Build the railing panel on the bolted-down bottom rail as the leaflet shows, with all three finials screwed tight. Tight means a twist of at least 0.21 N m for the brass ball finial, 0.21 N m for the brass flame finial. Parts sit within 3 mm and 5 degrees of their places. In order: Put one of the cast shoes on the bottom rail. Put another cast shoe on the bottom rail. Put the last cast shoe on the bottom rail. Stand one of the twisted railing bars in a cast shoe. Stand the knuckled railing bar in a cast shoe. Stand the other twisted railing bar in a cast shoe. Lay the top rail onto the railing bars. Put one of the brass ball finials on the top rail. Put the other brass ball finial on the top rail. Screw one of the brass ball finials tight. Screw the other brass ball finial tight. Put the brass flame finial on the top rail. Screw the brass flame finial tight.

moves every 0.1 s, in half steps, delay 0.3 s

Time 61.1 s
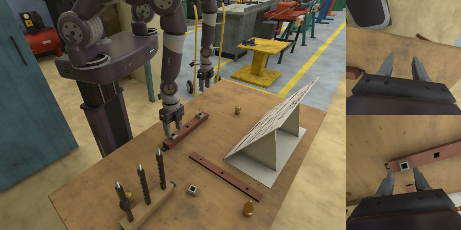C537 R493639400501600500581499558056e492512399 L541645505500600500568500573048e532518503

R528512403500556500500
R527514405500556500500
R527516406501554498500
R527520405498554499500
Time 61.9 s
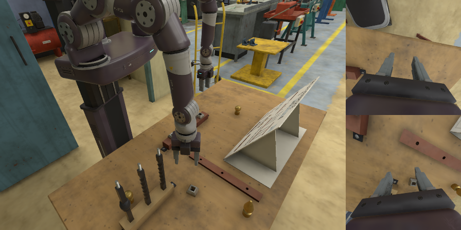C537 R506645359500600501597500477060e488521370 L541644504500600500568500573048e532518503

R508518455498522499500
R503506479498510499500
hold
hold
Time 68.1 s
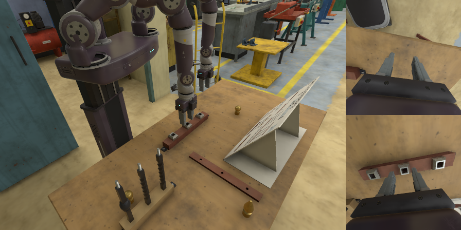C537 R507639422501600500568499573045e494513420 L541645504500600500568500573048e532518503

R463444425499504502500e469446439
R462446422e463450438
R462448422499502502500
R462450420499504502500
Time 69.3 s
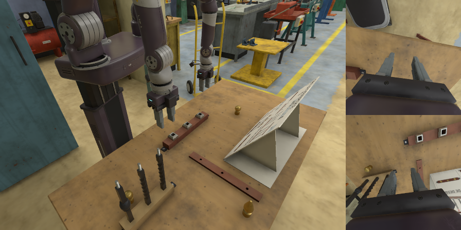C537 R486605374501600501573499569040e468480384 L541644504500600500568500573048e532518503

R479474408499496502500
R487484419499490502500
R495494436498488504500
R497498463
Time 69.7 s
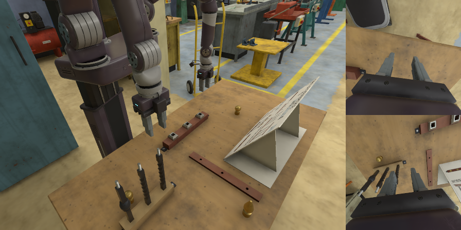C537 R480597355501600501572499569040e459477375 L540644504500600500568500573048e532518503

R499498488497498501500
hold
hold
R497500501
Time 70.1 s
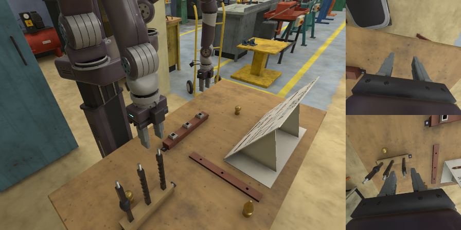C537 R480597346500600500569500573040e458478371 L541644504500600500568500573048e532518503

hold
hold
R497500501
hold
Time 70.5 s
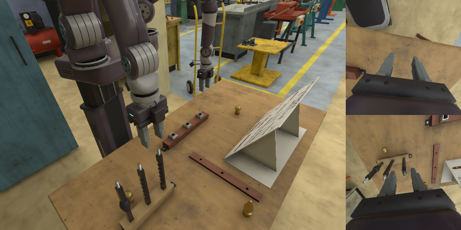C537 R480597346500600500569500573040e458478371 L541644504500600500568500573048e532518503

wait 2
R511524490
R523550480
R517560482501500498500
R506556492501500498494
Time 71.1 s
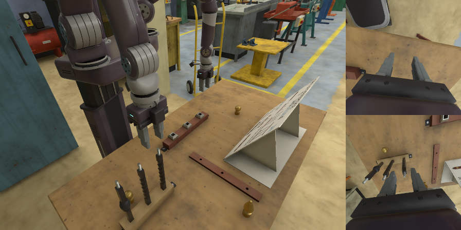C537 R480597346500600500569500573040e459480370 L541644504500600500568500573048e532518503

R498544499
R496530503
R496516503
hold
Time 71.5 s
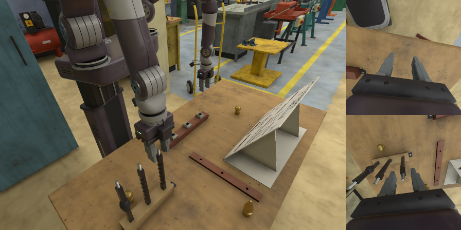C537 R484610343500600501568499573034e465490364 L541644504500600500568500573048e532518503

hold
hold
hold
hold
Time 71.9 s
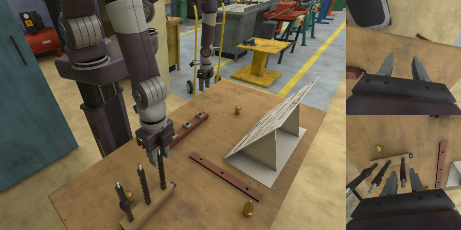C537 R483613343500600500568500573034e465492363 L541644504500600500568500573048e532518503

hold
hold
R497496501
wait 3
R499498502500500500466
hold
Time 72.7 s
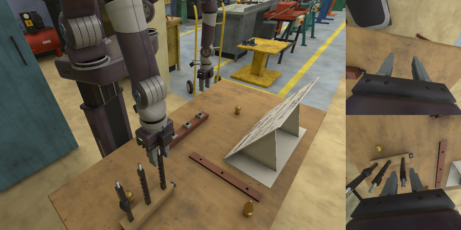C537 R483613343500600500568500573034e465491363 L541644504500600500568500573048e532518503

hold
hold
R497490501
R497474501
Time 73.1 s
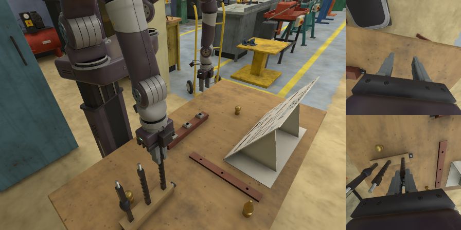C537 R483613343500600500568500573013e465491363 L541644504500600500568500573048e532518503

R498454499
R498438499
R505432518
R518432546498500499500
R528444573
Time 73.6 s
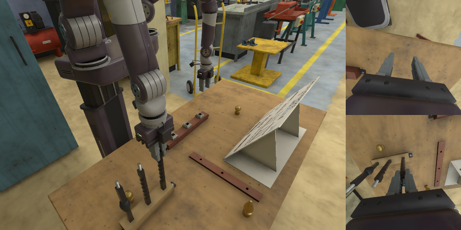C537 R483606343500600501569499573013e462485367 L541644504500600500568500573048e532518503

R535464590
R541482597
R540492598
R539496600
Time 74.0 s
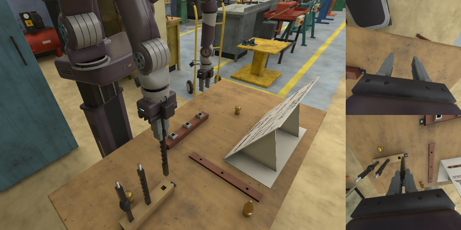C537 R488594355500600499569500573013e462475380 L541644504500600500568500573048e532518503

R539496600
R538498602
R539500600503500499500
R539500600
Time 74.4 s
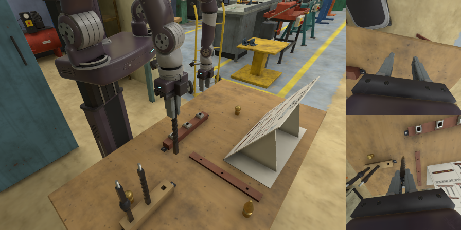C537 R497592376500600499568501573013e467474392 L541644504500600500568500573048e532518503

R539498600
R539500600
R541502601
R539502600
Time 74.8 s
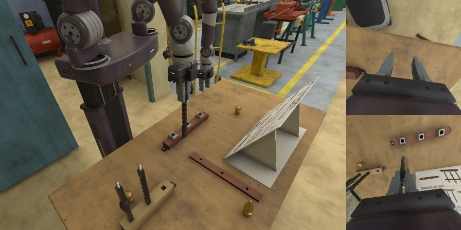C537 R506593398500600499569501573013e472475404 L541644504500600500568500573048e532518503

R539504600
R540508598
R538512598
R534514587
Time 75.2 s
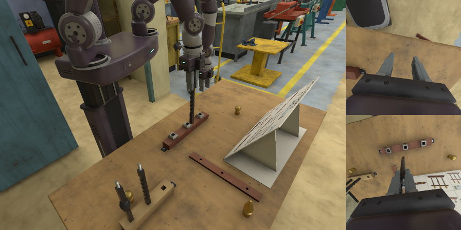C537 R515593419499600499568501573013e477479417 L541644504500600500568500573048e532518503

R527514568
R517512543
R507504519
hold
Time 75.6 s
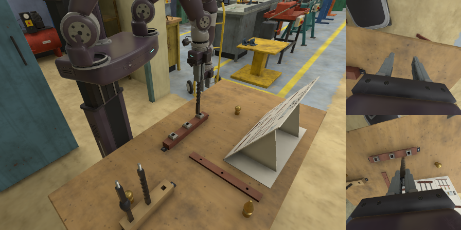C537 R523597439499600499569501573013e482486427 L541645504500600500568500573048e532518503

hold
hold
hold
hold
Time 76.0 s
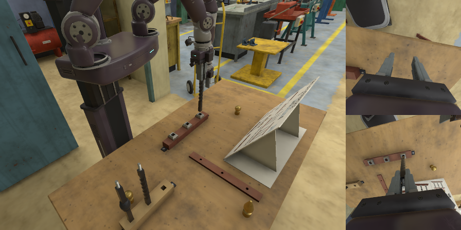C537 R525598443500600499568500573013e482487428 L541644504500600500568500573048e532518503

R496502498501498498500
R496506498
R496506498
R496506498
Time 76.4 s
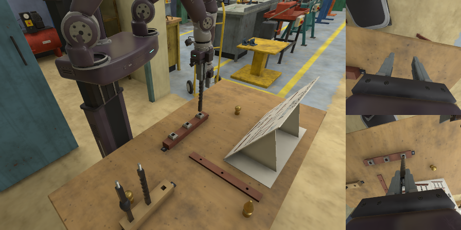C537 R525598443500600500568500573013e482488428 L541645504500600500568500573048e532518503

R496508498
R498508499
R498506499
R496506498
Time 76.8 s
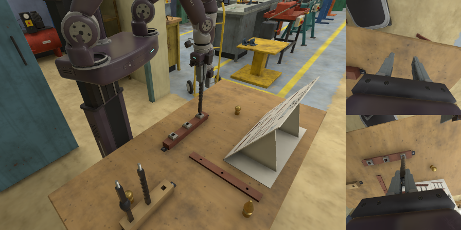C537 R525601443501600500568500573013e483489429 L541645504500600500568500573048e532518503

R496506498
R496508498
R497508501
R497506501
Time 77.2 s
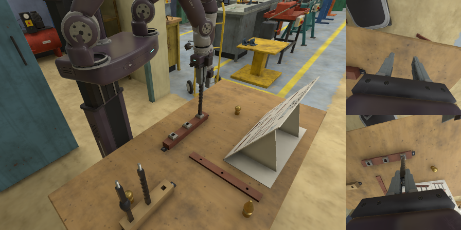C537 R525603443501600500568500573013e484491429 L541645504500600500568500573048e532518503

R498506499
R496508498
R496508498
R496506498
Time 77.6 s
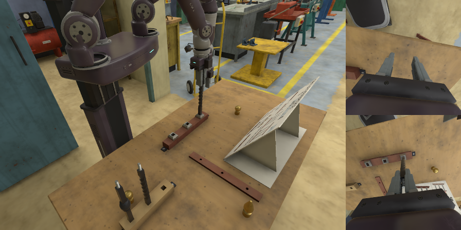C537 R525605443501600500568500573013e485492429 L541645504500600500568500573048e532518503

R496506498
R498508499
R498508499
R498506499
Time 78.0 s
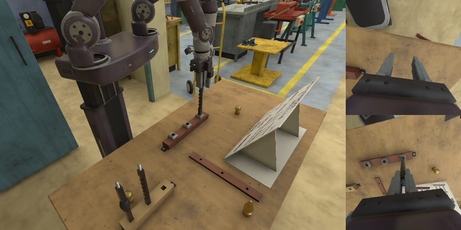C537 R525608443500600500568500573013e486494430 L541645504500600500568500573048e532518503

R498506499
R496506498
R496506498
R498508499
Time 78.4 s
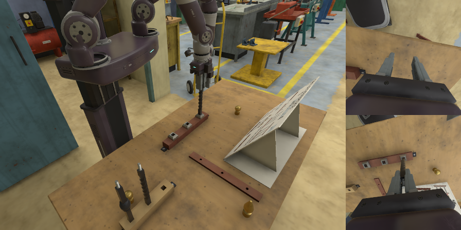C537 R525610443500600500568500573013e487496430 L541645504500600500568500573048e532518503

R498508499
R496506498
R496502498
R498496499
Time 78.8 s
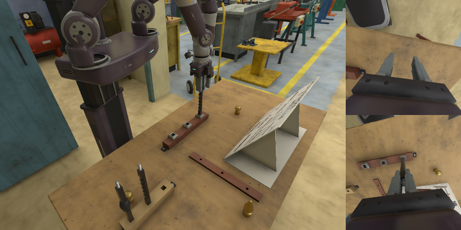C537 R525613443500600500568500573013e488498430 L541645504500600500568500573048e532518503

hold
R498496499
hold
hold
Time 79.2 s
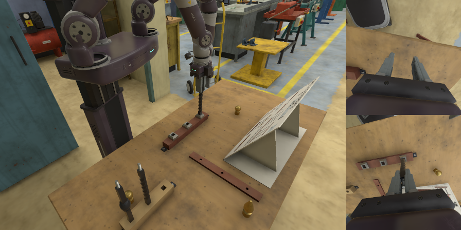C537 R525613443500600500568500573013e488498430 L541645504500600500568500573048e532518503

hold
R496496498500500500520
R496498500
hold
hold
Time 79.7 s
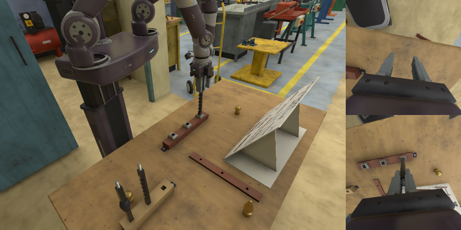C537 R525613443500600500568500573018e488498430 L541644504500600500568500573048e532518503

hold
R498486499
R498464499
R496444498
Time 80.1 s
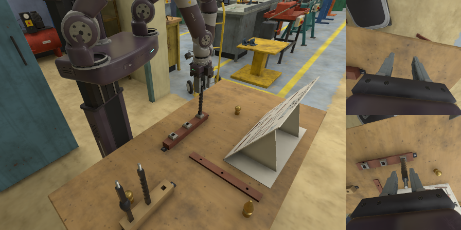C537 R525613443500600500568500573033e488498430 L541645504500600500568500573048e532518503

R496430498500500500503
R491430487
R481436469
R468448445501500503500
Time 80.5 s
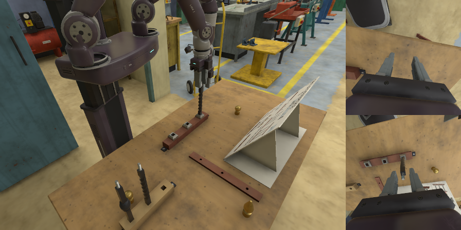C537 R525604443501600500568500573033e485492429 L541645504500600500568500573048e532518503

R456464424501500503503
R449480412
R445490405
R443494405
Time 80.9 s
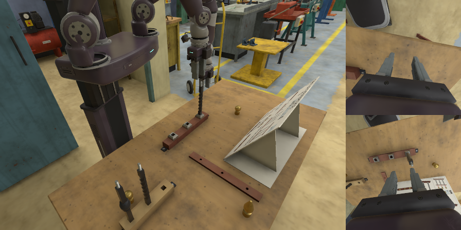C537 R519591432500600501568499573039e476479421 L541645504500600500568500573048e532518503

R443498405
R445500405
R444502403
R444502403497500501500
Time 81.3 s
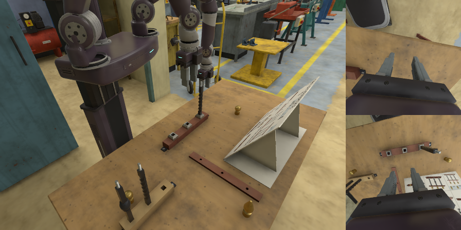C537 R508589412500600501568499573039e469473410 L541645504500600500568500573048e532518503

R443502405
R443502405
R443502405
R443502405
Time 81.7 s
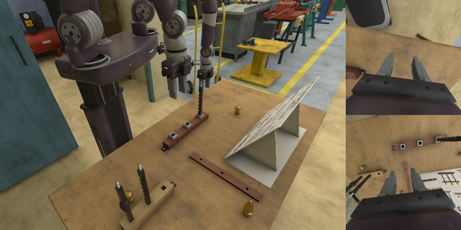C537 R496590392500600501568499574039e463471399 L541645504500600500568500573048e532518503

R444502403
R444502403
R443502405
R443504405
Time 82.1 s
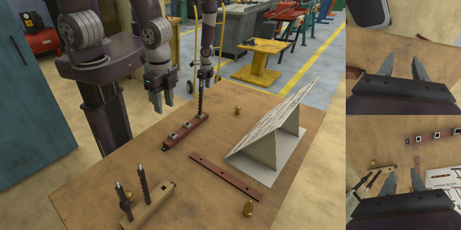C537 R486590374500600502568499573039e459471390 L541645504500600500568500573048e532518503

R443504405
R443506405
R443508405
R445510405496500503500
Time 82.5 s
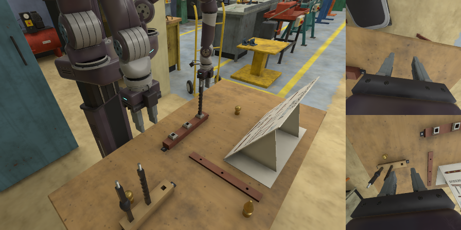C537 R473591351501600502568498573039e451472376 L541644504500600500568500573048e532518503

R448516405
R453520416
R462522431
R474516457
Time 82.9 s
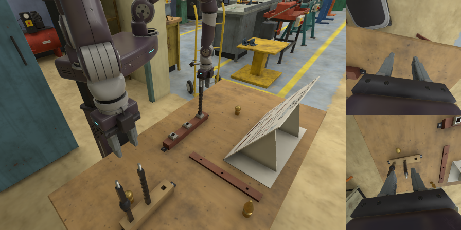C537 R462593330500600501568499573039e446477364 L540644504500600500568500573048e532518503

R488506483
hold
hold
hold
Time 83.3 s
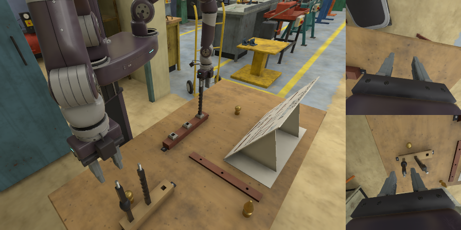C537 R456597320500600501568499574039e443482357 L540644504500600500568500573048e532518503

R501504498
R513526491
R524548482498502499500
R518558486
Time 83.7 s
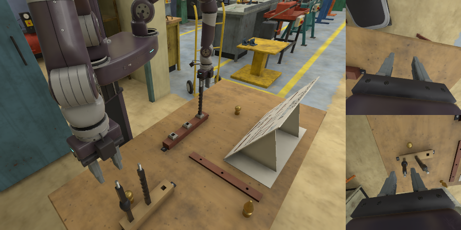C537 R456597320500600501568500574039e443482357 L541644504500600500568500573048e532518503

R504558495500500500494
R497546501
R496532503
R499514502
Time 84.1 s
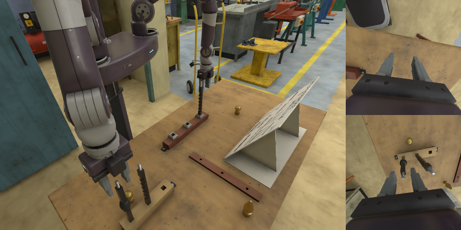C537 R460609317499600501568500573035e447492351 L541644504500600500568500573048e532518503

R499502502
hold
hold
hold
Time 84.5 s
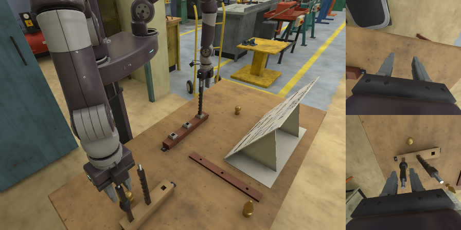C537 R460614318499600500568500573033e448495349 L541644504500600500568500573048e532518503

hold
R499498502498500499466
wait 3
R497490501
R497472501
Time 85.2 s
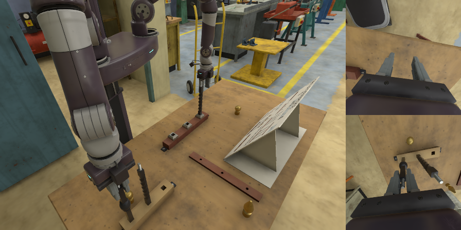C537 R460614318500600500568500573013e448495349 L541644504500600500568500573048e532518503

R497452501
R499436502500500500500
R496430518
R487432547500496500500
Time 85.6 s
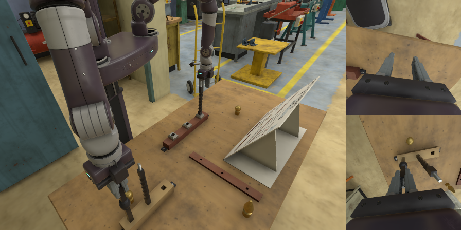C537 R460610317500600500568500573013e447491351 L541644504500600500568500573048e532518503

R489446574
R499464595500496500500
R514478602
R529488602503498499500
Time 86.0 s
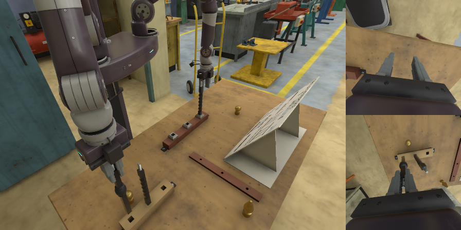C537 R458597324500600500567500574013e444479361 L541644504500600500568500573048e532518503

R539494600
R545498597
R547498597
R550498596
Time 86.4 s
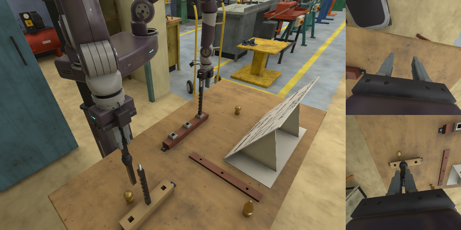C537 R463593346500600499566500575013e448473374 L541644504500600500568500573048e532518503

R551498597501502498500
R550500596
R551498593
R551498593502502501500
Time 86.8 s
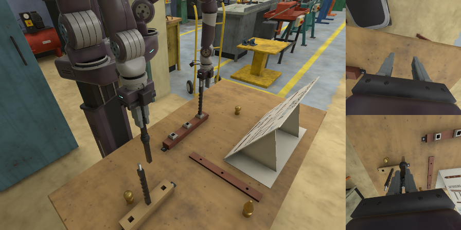C537 R474593366500600499566501575013e455471386 L541644504500600500568500573048e532518503

R552500595
R553502594
R553502594
R552502595
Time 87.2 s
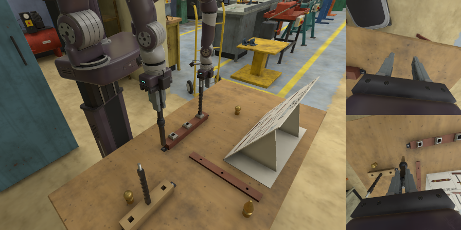C537 R486593387499600499567501574013e462472397 L541644504500600500568500573048e532518503

R552504595503502499500
R551508593
R547510582
R537510566
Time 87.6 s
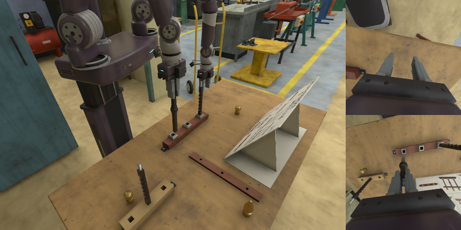C537 R498595407499600499567501574013e469475409 L541644504500600500568500573048e532518503

R523508544
R508502519
R500498504501500498500
hold
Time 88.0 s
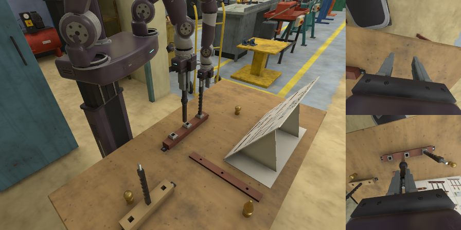C537 R507597423499600500568501573013e474479418 L541645504500600500568500573048e532518503

hold
hold
hold
R499496497
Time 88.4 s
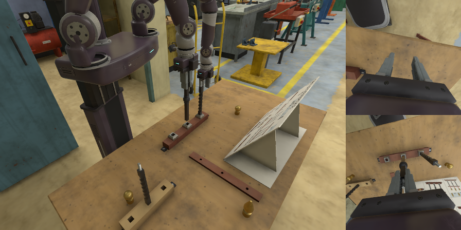C537 R508598425500600500568500573013e475479418 L541644504500600500568500573048e532518503

hold
hold
hold
R496498498
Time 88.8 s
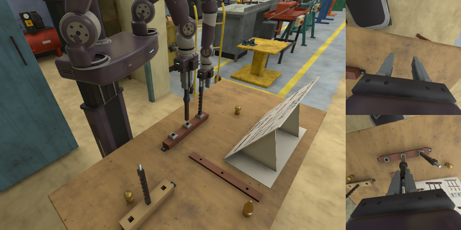C537 R508598424500600500568500573013e475480418 L541645504500600500568500573048e532518503

R496502498
R496506498
R496506498
R497506496
R498506499
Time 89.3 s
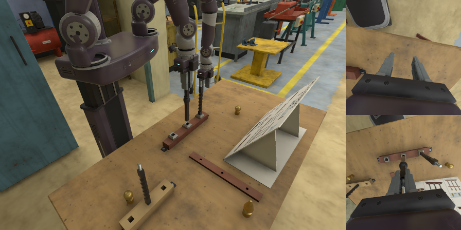C537 R508599424500600500568500573013e475480418 L541645504500600500568500573048e532518503

R498506499
R498506499
R498506499
R496506498
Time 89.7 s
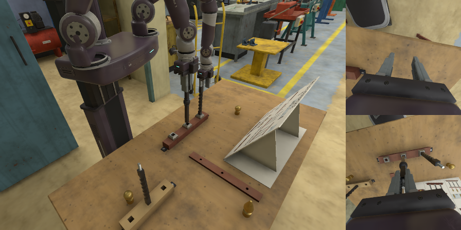C537 R508601424500600500568500573013e477482418 L541645504500600500568500573048e532518503

R496506498
R496506500
R496506500
R498506499
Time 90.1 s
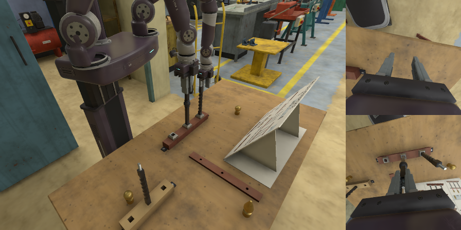C537 R508604424500600500568500573013e478484419 L541645504500600500568500573048e532518503

R498506499
R496506498
R496506498
R496504498
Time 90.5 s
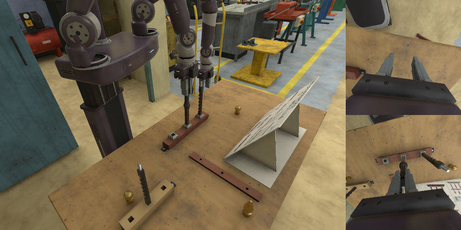C537 R508606424500600500568500573013e479485419 L541645504500600500568500573048e532518503

R498504499
R498506499
R496508498
R496506498
